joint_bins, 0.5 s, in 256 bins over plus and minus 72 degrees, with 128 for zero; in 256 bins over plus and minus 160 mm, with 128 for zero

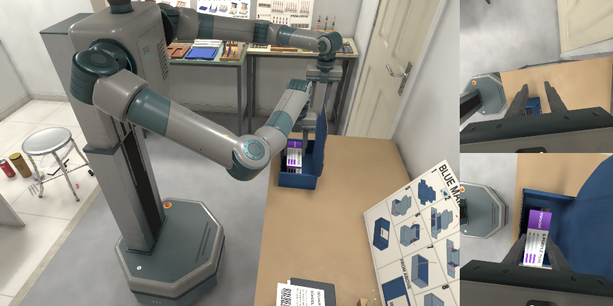R joints 62 8 -73 87 -121 99 -18, 599 44 878, 4 -1 -100, 100 0 4, 52. L joints 72 37 -70 84 -107 98 -47, 685 279 956, 0 4 -100, 100 0 0, 44. Torso joints 772. Base. Camera 540 -838 1590, -16 75 -64, 98 18 -4

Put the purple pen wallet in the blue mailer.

127 127 127 126 127 126 127 88 128 128 128 128 128 128 128 87 128 128 128 128
